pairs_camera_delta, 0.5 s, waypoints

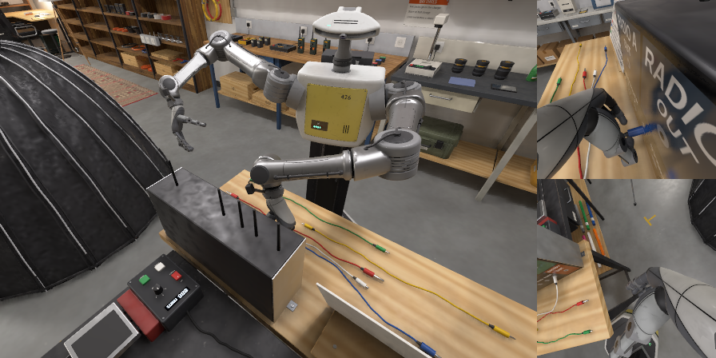R -306 -177 1091, 82 57 2, -55 79 27, 104, tips 9 -10 133, 25 112 135, 7 113 135, -11 113 131. L 3 194 795, -38 82 43, -81 -52 26, 13, tips 16 -30 122, 18 -72 123, 7 -47 73, -11 -45 64. Base. Camera 1576, -3 -77 -64

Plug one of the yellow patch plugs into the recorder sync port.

R: position x=+0 y=+0 z=+0 thumb thumb_x=+0 thumb_y=+0 thumb_z=+0 index index_x=+0 index_y=+0 index_z=+0 middle middle_x=+0 middle_y=+0 middle_z=+0 ring ring_x=+0 ring_y=+0 ring_z=+0 | L: position x=+33 y=-30 z=-5 rotation rx=-1.9 ry=+10.5 rz=+8.1 grip=+1 thumb thumb_x=+0 thumb_y=+1 thumb_z=+0 index index_x=+0 index_y=+0 index_z=+0 middle middle_x=+0 middle_y=+0 middle_z=+7 ring ring_x=+0 ring_y=+2 ring_z=+8 | base forward=+0 left=+0 turn_left=+0.0
